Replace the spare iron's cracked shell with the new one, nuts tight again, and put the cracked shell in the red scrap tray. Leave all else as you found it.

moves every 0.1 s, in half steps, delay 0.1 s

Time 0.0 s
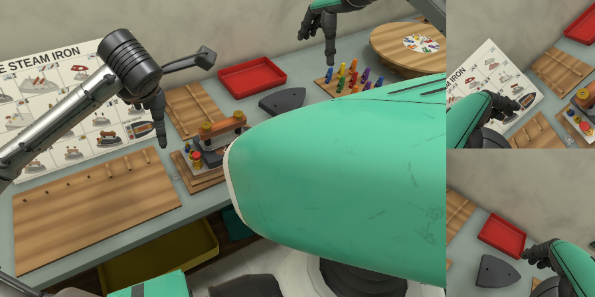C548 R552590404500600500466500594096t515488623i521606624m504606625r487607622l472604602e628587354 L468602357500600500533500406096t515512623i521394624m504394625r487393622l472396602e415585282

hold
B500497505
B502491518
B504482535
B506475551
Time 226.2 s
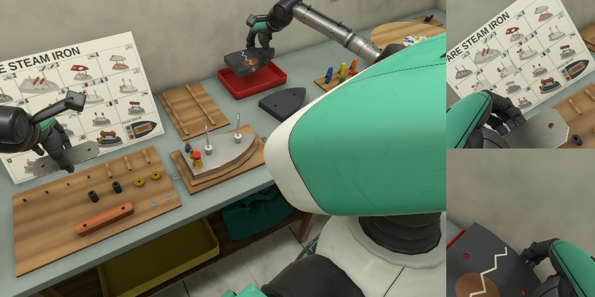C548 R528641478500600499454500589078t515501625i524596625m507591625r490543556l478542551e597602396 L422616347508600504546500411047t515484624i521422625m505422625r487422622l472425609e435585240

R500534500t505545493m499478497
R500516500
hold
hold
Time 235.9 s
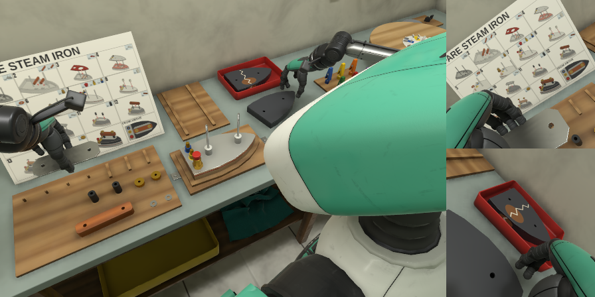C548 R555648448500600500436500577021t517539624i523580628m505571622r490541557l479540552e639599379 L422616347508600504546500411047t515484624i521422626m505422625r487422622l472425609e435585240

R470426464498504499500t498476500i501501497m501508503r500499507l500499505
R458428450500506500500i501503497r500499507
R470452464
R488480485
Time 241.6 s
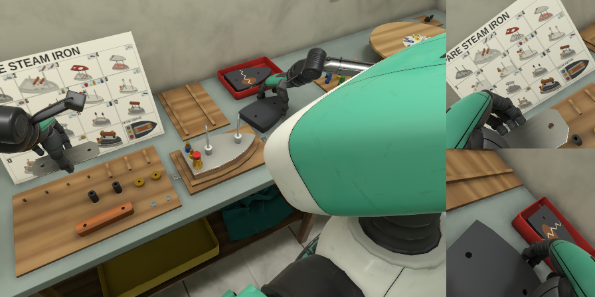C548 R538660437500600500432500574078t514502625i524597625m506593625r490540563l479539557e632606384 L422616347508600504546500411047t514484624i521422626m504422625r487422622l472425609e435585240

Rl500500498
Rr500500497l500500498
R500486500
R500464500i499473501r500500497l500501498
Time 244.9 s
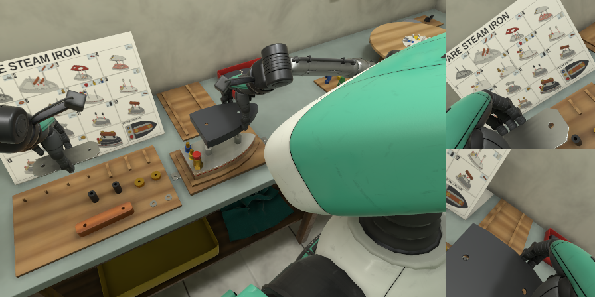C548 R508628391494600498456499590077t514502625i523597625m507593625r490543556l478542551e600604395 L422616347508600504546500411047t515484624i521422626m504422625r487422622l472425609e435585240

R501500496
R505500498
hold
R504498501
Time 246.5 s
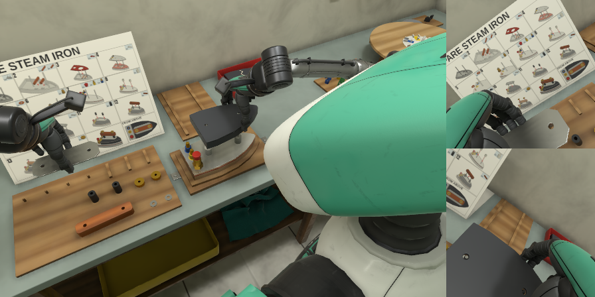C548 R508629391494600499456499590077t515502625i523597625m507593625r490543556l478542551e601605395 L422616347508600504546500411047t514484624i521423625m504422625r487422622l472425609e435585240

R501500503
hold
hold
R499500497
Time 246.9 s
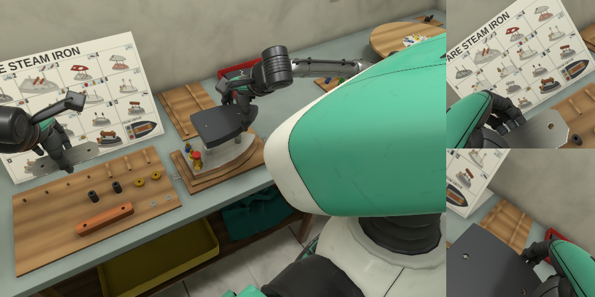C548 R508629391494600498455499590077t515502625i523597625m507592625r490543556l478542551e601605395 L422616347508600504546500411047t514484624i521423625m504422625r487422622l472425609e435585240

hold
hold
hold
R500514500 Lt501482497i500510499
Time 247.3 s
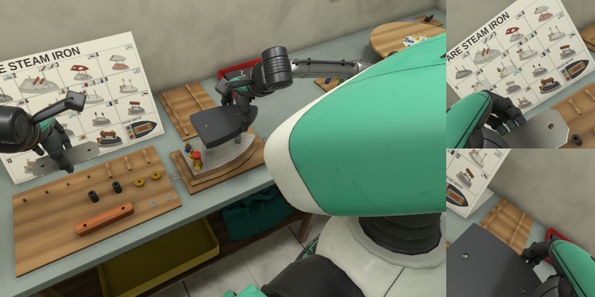C548 R508630391494600498455499590076t514502625i524596625m507592625r490543556l478542551e601605395 L422616347508600504546500411047t514484624i521423625m504422625r487422622l472425609e435585240

R500532500
R500542500499502502500
R500544500
R503556499
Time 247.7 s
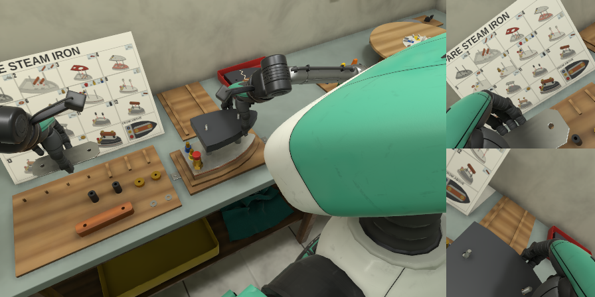C548 R508634391492600499456497590076t512502624i524596625m506591625r490543556l478542551e602607394 L422616347508600504546500411047t514484624i521422626m504422625r487422622l472425609e435584240

R500568500t505546492i499475500e512518496
R496570499496498499500e512518496
R495560496e508518496
R493556495t508535494i500482501m500498500e503518497
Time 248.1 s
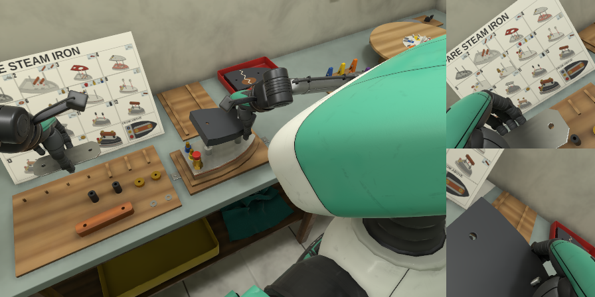C548 R509641392491600499457496590054t508513623i523590624m506575623r490543556l478542551e605609394 L423616347508600504546500411047t514484624i521422626m504422625r487422622l472425609e435585240

R493556495t508524498i500486502m500503501
R491556495t508514501i500490502m500508502 Lt502482497i500510498
R494504506498500499500 L492506506
hold
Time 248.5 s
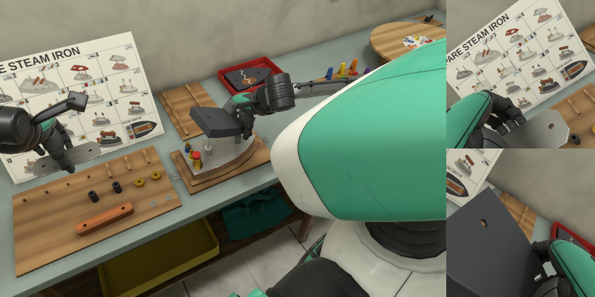C548 R509642392490599500457496590057t509514623i523593624m506580625r490543556l478542551e606609394 L423616346508600504546500411047t515484625i521422625m504422625r487422622l472425609e435585240

L494502504
hold
hold
R493504502504500495500t507532495i500482501m500493498
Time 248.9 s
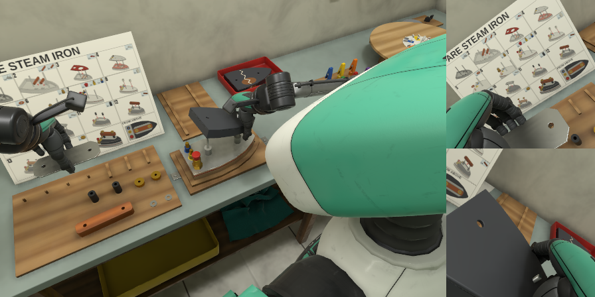C548 R509642392489599500457495590059t509512623i522591625m506581625r490543556l478542551e606609393 L422616347508600504546500411047t515484625i521422625m504422625r487422622l472425609e435585240

R493504502508500494500t508536494i500480501m500491498
R493504502510500495500t507535493i500480500
R493504502510500495500t508530495i500481501m500498500
R493506502508500494500t508524497i500485501m500503500
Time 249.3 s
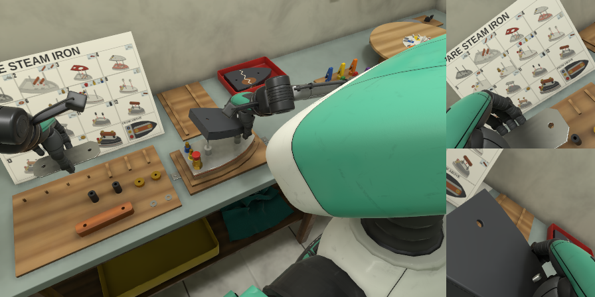C548 R509642393490599506457490590050t509516623i523589625m506573623r490543556l478542551e605610394 L422616347508600504546500411047t515484625i521422625m504422625r487422622l472425609e435585240

R493508502506502494500t507516500i500489502m500506501
R493512502t507511501i500491502m500508502
R493516502t507511501i500491501m500507501
R494520500t507518499i499486501m500501500
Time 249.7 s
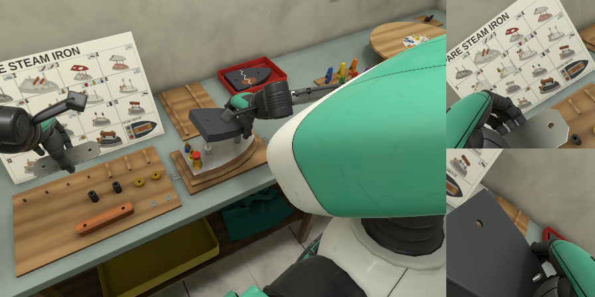C548 R509642393492599511458487590059t509512623i523593625m506580625r490543556l478542551e604610394 L422616347508600504546500411047t515484625i521422625m504422625r487422622l472425609e435585240

R494524500t505519499i500488501m500497499
Rt502507500i500497501m500498500
Rt500499500i501502500m500501500
Rt500498500i500502500m500503500
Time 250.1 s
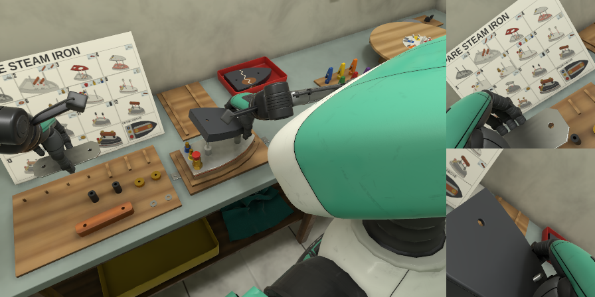C548 R509642393491599511458486590059t508512623i523593625m506579624r490543556l478542551e604610394 L422616347508600504546500411047t515484625i521422625m504422625r487422622l472425609e435585240

Rt501498500i500501500m500503500
Rt502499501i500501501m500503501
Rt503494501i501504501m500508501r500499502l500499501
Rt506487501i501508500m500514500r500499504
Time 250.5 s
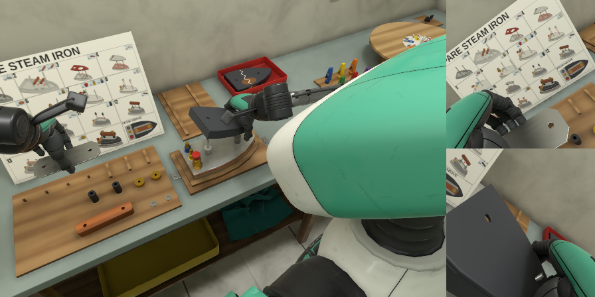C548 R509643393491599511458486590071t507506623i523601624m506585625r490543556l478542551e604610394 L422616347508600504546500411047t515484625i521422625m504422625r487422622l472425609e435585240

Rt509481500i501507499m500517500r500496507l501498505
Rt511478497i501503499m500517500r500498510l500499503
Rt510485495i501498500r499499508l501499506
Rt509496498i502495502r499500507
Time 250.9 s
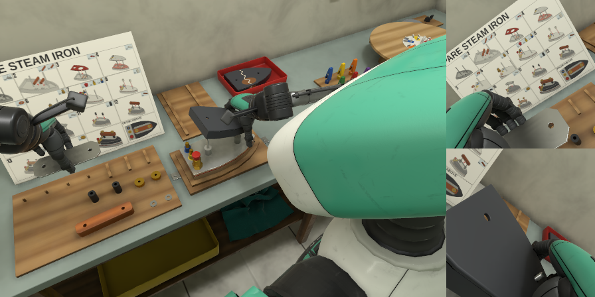C548 R509643393491599511458486590096t514482621i523610622m506603625r490539562l478540555e604610394 L422616347508600504546500411047t515484625i521422625m504422625r487422622l472425609e435585240

Rt507501500i502493503r499500508l501499504
Rt503505502i501491503r500501509l500500502
Rt502509504i501489504l500500501
Rt502511504i500487504r500502509
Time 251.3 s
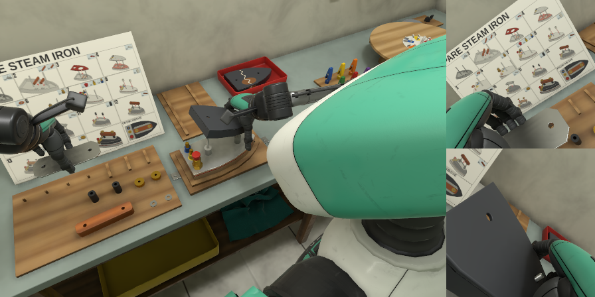C548 R509643393492599511458486590096t520478618i524607623m506606625r490539565l478539559e604610394 L422616347508600504546500411047t515484625i521422625m504422625r487422622l472425609e435585240

Rt502512505i500487504r500502508
Rt502513504i500485504
R492522499t499513504
hold
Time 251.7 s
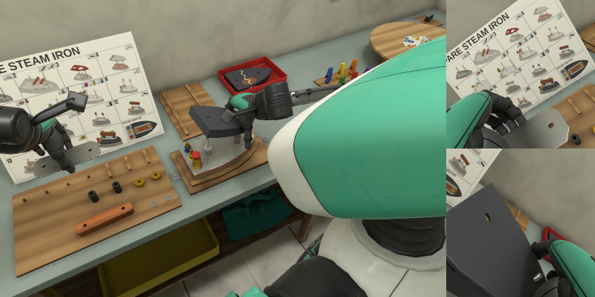C548 R509642394492599511458486590096t519485621i523602625m506606625r490540567l478539559e604610394 L422616347508600504546500411047t515484625i521422625m504422625r487422622l472425609e435585240

Rt497509502
Rt501507502r501501506
Rt498506501r501501505
Rt502504501r501500505
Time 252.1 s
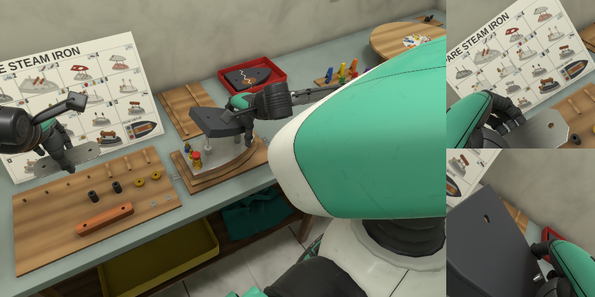C548 R509642394492599511458486590096t514488621i524600626m506606625r491540567l479539559e604610394 L422616347508600504546500411047t515484625i521422625m504422625r487422622l472425609e435585240

Rt499505502r500500505
Rt505504502
Rt504505502r500500504
Rt504506502
Rt500506502r499500504
Rt503506502 L495502502
Rt503506502r499499504
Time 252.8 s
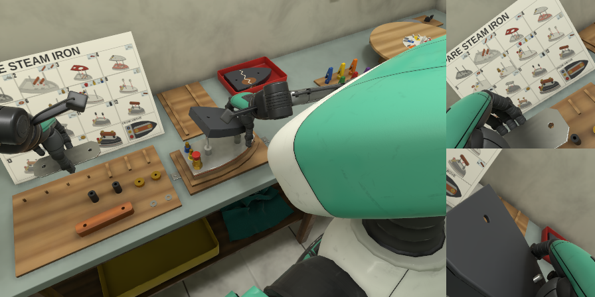C548 R509642394492599511458486590096t515485620i523600626m506606625r490540567l478539559e604610394 L422616347508600504546500411047t515484625i521422625m504422625r487422622l472425609e435585240

Rt503506502r500499503
Rt500507502
Rt504506503
hold
Rt504507503
Rr500499502
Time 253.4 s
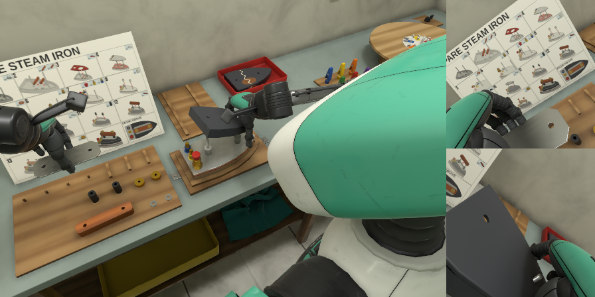C548 R509642394491599511458486590096t514485621i523600626m506606625r490540566l478539559e604610394 L422616347508600504546500411047t515484625i521422625m504422625r487422622l472425609e435585240

Rt505507502
Rt503506502r500500502
Rt504506502
Rt504506502
Lt500482497i499510499
hold
Rt502507503
Rt500507503r501500502
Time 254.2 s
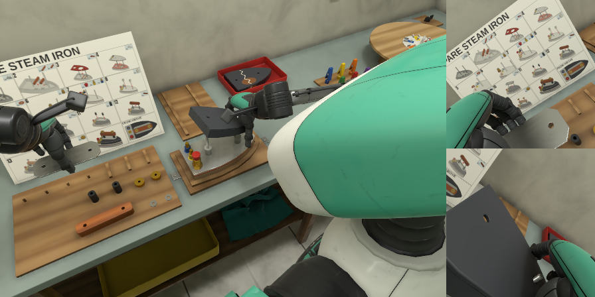C548 R509642394491599511458486590096t516484620i523599626m506606625r490540566l478539559e604610394 L422616347508600504546500411047t515484625i521422626m504422625r487422622l472425609e435585240

Rt504507503i501492502
Rt503508503
Rt505507502
Rt503507502
Rt505506502
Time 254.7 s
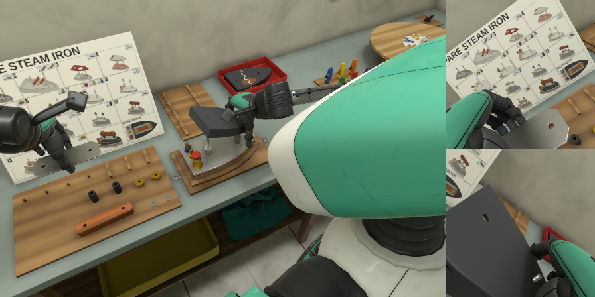C548 R509642394491599511458486590096t515486621i523600626m506606625r491540566l479539559e604610394 L422616347508600504546500411047t515484625i521422626m504422625r487422622l472425609e435585240

Rt501506502r499499502
Rt504506502
Rt503507503
hold
Rt501508503
Rt503508503
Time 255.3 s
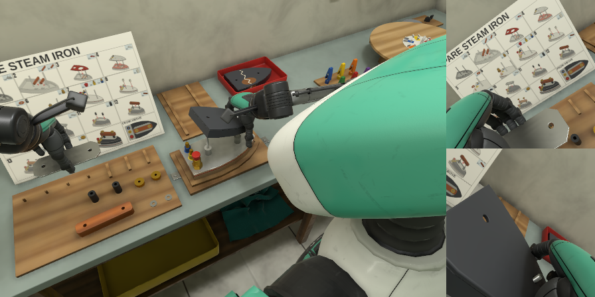C548 R509642394491599511458486590096t515485621i523600626m506606625r490540566l478539559e604610394 L422616347508600504546500411047t515484625i521422626m504422625r487422622l472425609e435585240

Rt505507502
Rt504507502
Rt505507502
hold
Rt501507503r501499502
Rt503507503
hold
Rt503508503
hold
Rt504507503
Rt503507502
Rt505507502
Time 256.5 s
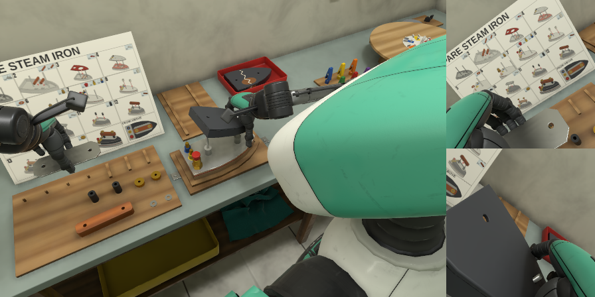C548 R509642394491599511458486590096t514485621i523600626m506606625r491540566l478539559e604610394 L422616347508600504546500411047t515484625i521422626m504422625r487422622l472425609e435585240

Rt504507502r500500501
Rt504506502
Rt501507503
Rt504507503r499499502
Rt503508503
Rt503508503
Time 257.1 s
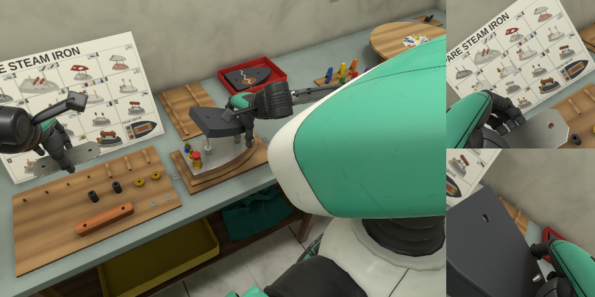C548 R509642394491599511458486590096t514485621i523600626m506606625r489540566l478539559e604610394 L422616347508600504546500411047t515484625i521422626m504422625r487422622l472425609e435585240

R493520495t504508503
R492516497t503507502
R492512497499500496500t505507502
R492508497t503507502r501500502
R494504498499500497500
R494500498t503507503r501500501
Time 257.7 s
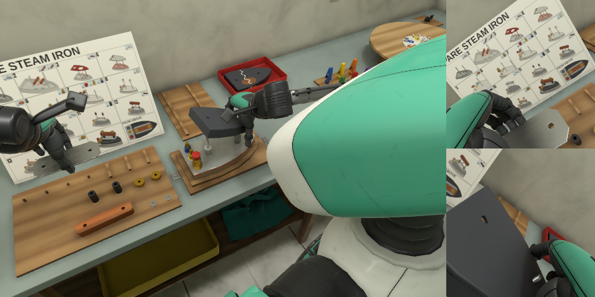C548 R509642394491599511458487590096t516485620i523599626m506606625r490540566l478539559e604610394 L422616347508600504546500411047t515484625i521422626m504422625r487422622l472425609e435585240

R492498497493498502500t503506502
R491492495488496504500t502505502r500500501
R489488494485496507500t499506502
R489484494485496507500i500497501
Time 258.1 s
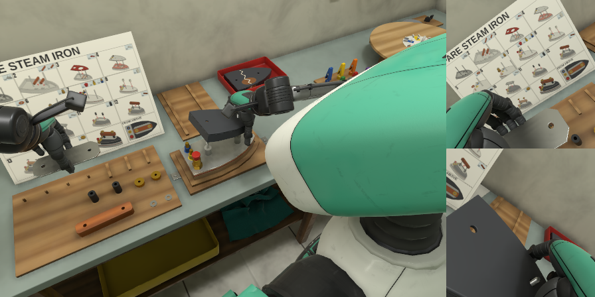C548 R508640393488599503456492590096t515487621i524595627m506606625r490540566l478539559e606609394 L422616347508600504546500411047t515484625i521422626m504422625r487422622l472425609e435585240

R491484495485496507500t504504501i500499500
R491482495484496509500t505504501i500499500r500501500
R494482494484496509500t502504501i501500500r500501499e515490499
R496484494486496510500t502503501i501501500
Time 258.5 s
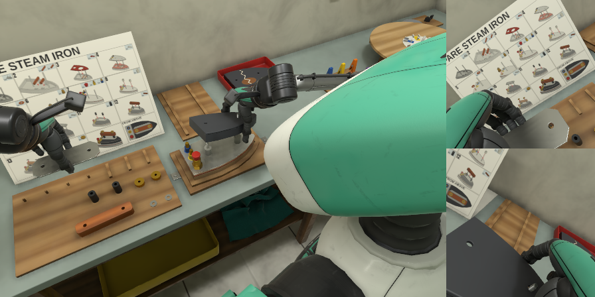C548 R506637392482598493454498589096t516489622i523595627m506606625r490540567l479539559e609608393 L422616347508600504546500411047t515484625i521422626m504422625r487422622l472425609e435585240

R497488497491498507500t499502501
Rt503501501i500501500
R500498500498500499500t500502500i500501499
Rt502502500i500501499
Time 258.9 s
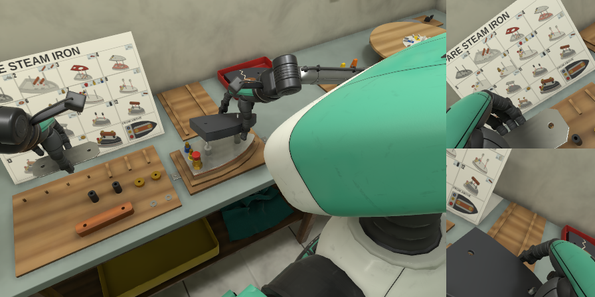C548 R506635391478597488453501588096t516490623i524598627m506606625r490541566l478539559e610608393 L422616347508600504546500411047t515484625i521422626m504422625r487422622l472425609e435585240

Rt502501500i500503499
Rt501501500i500506498
Ri500508497
Ri500508498
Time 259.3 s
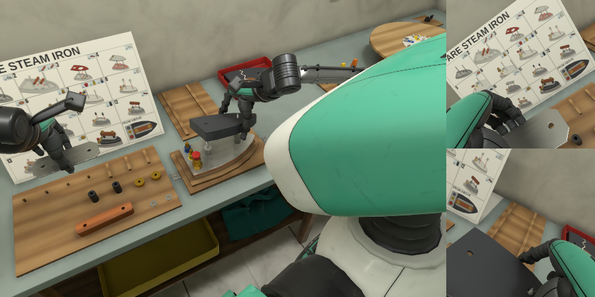C548 R506635391479597487453501588096t517491622i524599626m506606625r490541566l479539559e610608393 L422616347508600504546500411047t515484625i521422626m504422625r487422622l472425609e435585240

R502502501
hold
Rt502501501i500501500
Rt498502501
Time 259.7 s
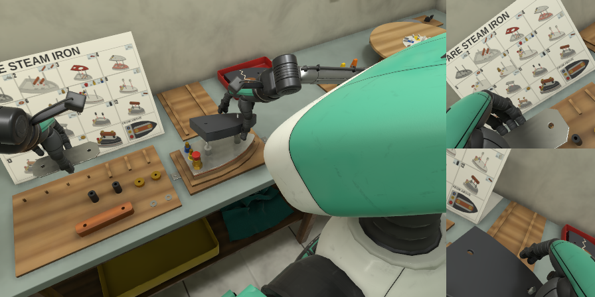C548 R506636391479597487453501588096t517490622i524606624m506606625r490541566l479539559e610608393 L422616347508600504546500411047t515484625i521422626m504422625r487422622l472425609e435585240

Rt501501501
Rt498502500
Rt500497501
Rt500496500
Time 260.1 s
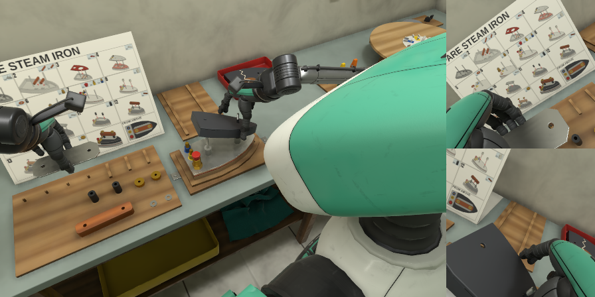C548 R506636391479597487453501588096t516491623i524605625m506606625r490541566l479539559e610608393 L422616347508600504546500411047t515484625i521422626m504422625r487422622l472425609e435585240

Rt500496500
R501500498500502500500t499499500
R500500500500510500500
R500500500497518501500t499500500
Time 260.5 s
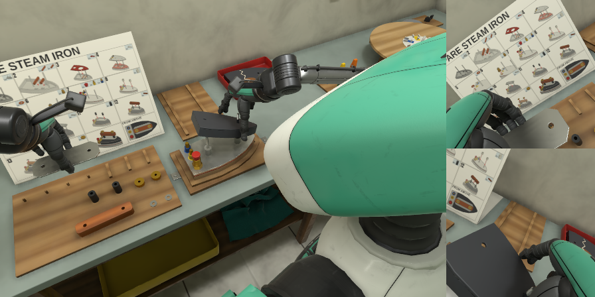C548 R506636391479597488454501589096t516488623i524605625m506606625r490541566l479539559e610608393 L422616347508600504546500411047t515484625i521422626m504422625r487422622l472425609e435585240

R500500500497524501500
R500502500496524501500
R500502500492520499500
R502502501486516497500
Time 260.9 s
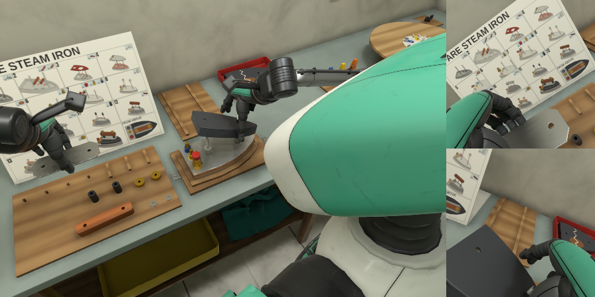C548 R506636391476596489469504595096t515488623i524605625m506606625r490541566l479539559e606609394 L422616347508600504546500411047t515484625i521422626m504422625r487422622l472425609e435585240

R502502501482508496500
R501504503480504495500
R501504503479502495500
R501504503480500495500
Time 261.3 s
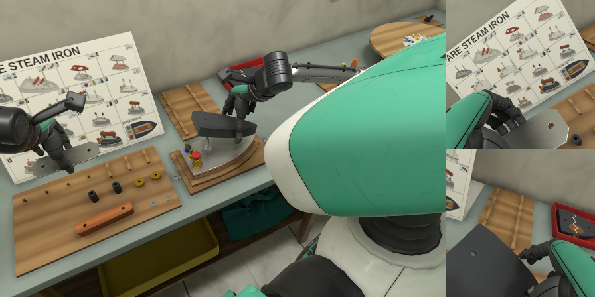C548 R506637391478595476475519595096t515488623i524605625m506606625r490541566l479539559e604609394 L422616347508600504546500411047t515484625i521422626m504422625r487422622l472425609e435585240

R500502500489500496500
R501500498496500499500
R501498498
hold
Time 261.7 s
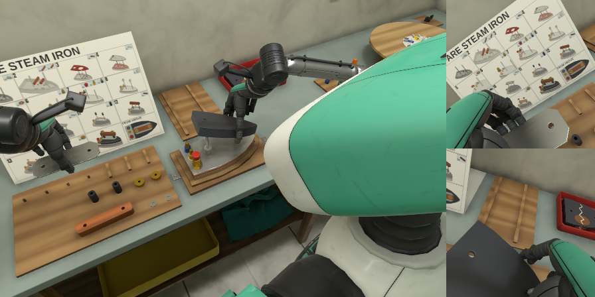C548 R506637391480594471476524594096t515488623i524605625m506606625r490541566l479539559e604610394 L422616347508600504546500411047t515484625i521422626m504422625r487422622l472425609e435585240

Rt500503501i500497501m500497500
Rt500508502i500491501m500492500
Rt500512501i500488500m500488500
Rt500512500i500502499m500488500
Rt500505500m500488500
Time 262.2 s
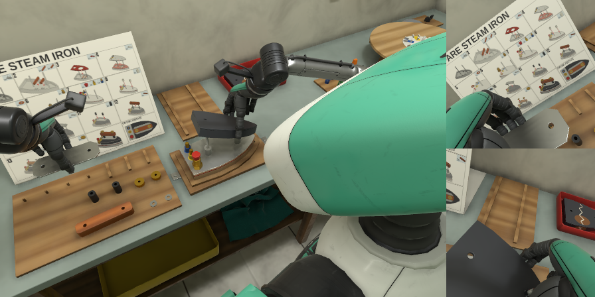C548 R506637391480594471475524594084t515498624i524601625m506594625r490541566l479539559e604610394 L422616347508600504546500411047t515484625i521422626m504422625r487422622l472425609e435585240

Rt500496500i500505500m500488500
Rt500516502i500487502m500493500r500500498l500500499
Rt501535499i499477502m500486499r500500497l501500497
Rt503549494i499472501m500479497
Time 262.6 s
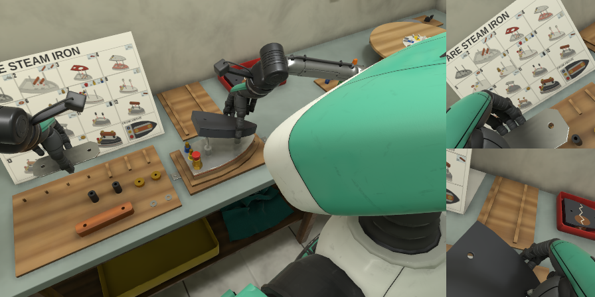C548 R506637391480594471476524594080t514500625i523597626m506592626r491541564l479539558e604610394 L422616347508600504546500411047t515484625i521422626m504422625r487422622l472425609e435585240

Ri499477500m500478496r500500497
Ri499477501m500477496r499500497l500500498
Rl500500498
Rr500500497l500501498
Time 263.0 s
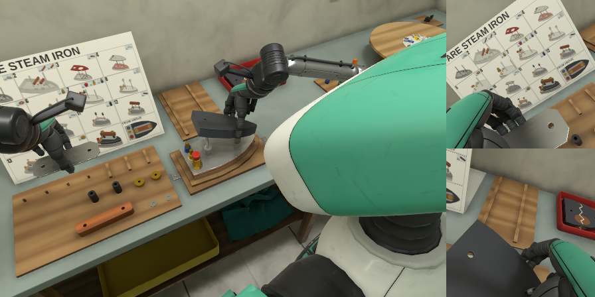C548 R506637391480594471476524594079t514500625i523597625m506592625r490540561l479539555e604610394 L422616347508600504546500411047t515484625i521422626m504422625r487422622l472425609e435585240

hold
R500498500502500501500r500501497l500501498
R501496498504498499500
R501494498507496498500
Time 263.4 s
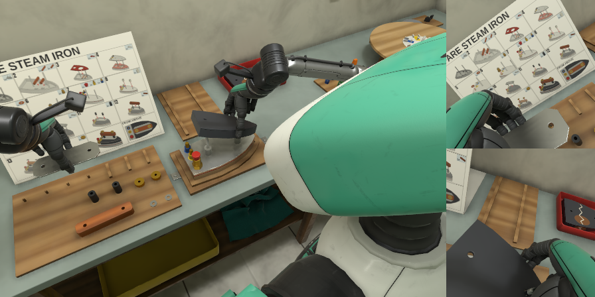C548 R506637391481594473475522594079t515500625i523597625m506592625r490541558l478541553e604610394 L422616347508600504546500411047t515484625i521422626m504422625r487422622l472425609e435585240

R501490498510494497500r500501498l500501498
R501490498511494498500
R501488496513492498500
R501488496515492499500r500501499
